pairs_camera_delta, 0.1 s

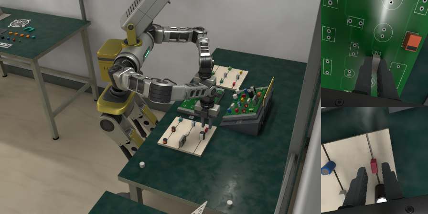R 223 89 1747, 5 81 59, 89 22 -39, 24. L 237 -60 1953, 5 81 58, 89 23 -39, 10. Base. Camera 1936, -5 -81 -59

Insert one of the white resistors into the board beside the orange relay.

R: position x=+0 y=+5 z=+4 rotation rx=+0.1 ry=+1.6 rz=+1.2 | L: position x=+1 y=+3 z=+1 grip=-9 | base forward=+0 left=+0 turn_left=+0.0
